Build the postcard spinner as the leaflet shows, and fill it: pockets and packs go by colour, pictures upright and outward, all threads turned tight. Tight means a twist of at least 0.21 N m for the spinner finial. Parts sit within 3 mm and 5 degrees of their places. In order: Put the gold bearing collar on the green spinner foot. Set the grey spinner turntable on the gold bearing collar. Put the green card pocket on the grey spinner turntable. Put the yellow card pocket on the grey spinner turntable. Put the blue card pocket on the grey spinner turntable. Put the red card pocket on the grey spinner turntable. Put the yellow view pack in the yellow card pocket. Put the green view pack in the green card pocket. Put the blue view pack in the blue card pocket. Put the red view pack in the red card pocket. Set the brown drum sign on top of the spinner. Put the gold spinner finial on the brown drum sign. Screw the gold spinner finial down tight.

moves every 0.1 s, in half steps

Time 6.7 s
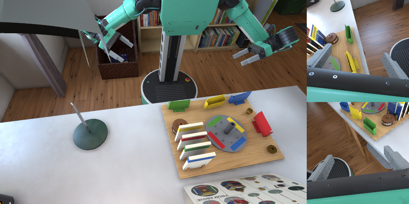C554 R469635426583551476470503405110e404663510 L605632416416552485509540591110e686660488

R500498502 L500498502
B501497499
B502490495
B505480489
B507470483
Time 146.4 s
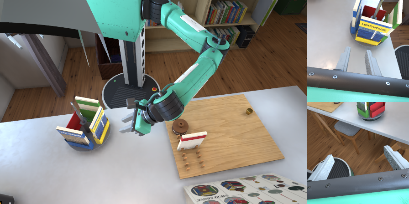C554 R343635441569551449439503421110e311663543 L477639324428569503505501600032e565608399

L622506505501490506500
L622504505501490506500e563506553
L622504507501490506500e557500549
L624504507501488506500e553502550
L622506507501488506500e546502547
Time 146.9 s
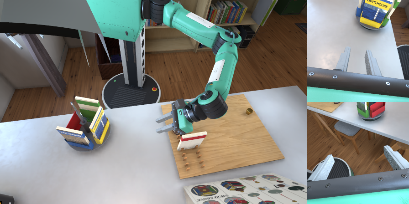C554 R343635440569551449439503421110e311662543 L510640325424565495495501600032e582609414

L622504505499490506500
L622504505499490506500
L622506507501488506500
L620504505500488504500
L618504505500490504500
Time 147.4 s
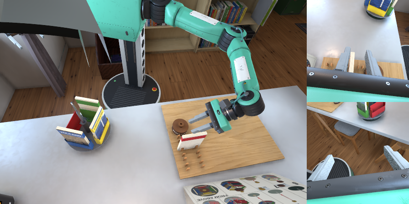C554 R343635440569551449439503421110e311662543 L542642327422561487485501599032e591610426

L605502505501490506500
L577502504500492504500
L547500504
L521498503
hold
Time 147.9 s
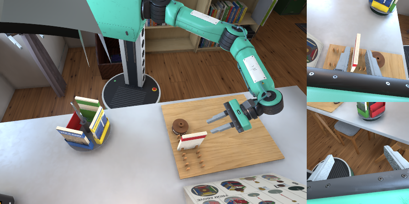C554 R343635440569551449439503421110e311662543 L557643327421559484480500598032e593611429

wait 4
L496496502
hold
hold
L498498502
hold
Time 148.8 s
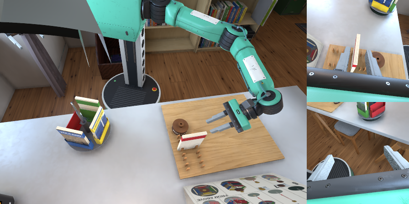C554 R343635440569551449439503421110e311662543 L557643327421559484480500598032e593611429

L496504502
L488514501498498500500
L476528499
L466544498
L459550495
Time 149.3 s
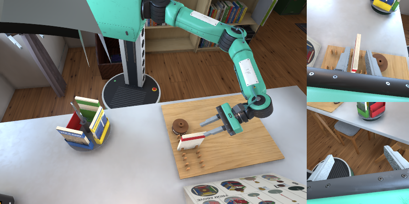C554 R343635440569551449439503421110e311662543 L551650327421559483480501598032e593612429

L459550495e490510485
L465542496500498500500
L473532497
L482522498
L488512500
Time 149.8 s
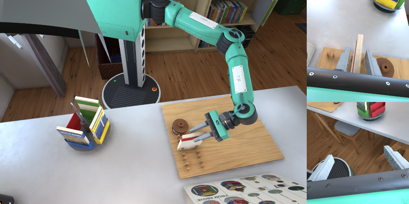C554 R343635440569551449439503421110e312662543 L544660325421559483479500598032e592615427

hold
L498500502
L500498502500500500468
hold
hold
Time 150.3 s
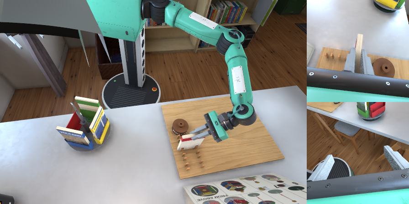C554 R343635440569551449439503421110e312662543 L543660325421559483479500598012e591615427

hold
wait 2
L500482502
L500462502
L500436502
L492420503
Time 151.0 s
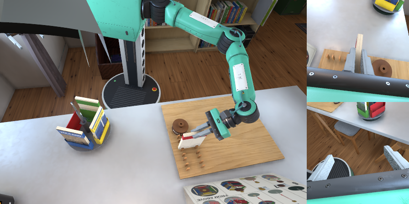C554 R343635440569551449439503421110e311662543 L543654325421559483479500598012e592613427

L459418507500492500500
L423430510502482500500
L401438512502476498500
L395442513500474498500
L391444514500474498500e500480496
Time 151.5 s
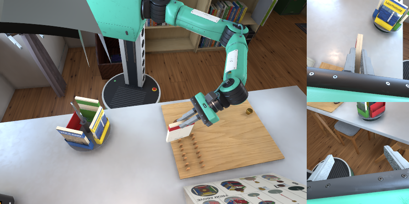C554 R343635440569551449439503421110e311662543 L524636327426560471464500593012e594609431

L389446514502474500500e492478485
L391444512502474500500e487478475
L393446513502474498500e476476467
L391444514502474498500
L393444513502472500500
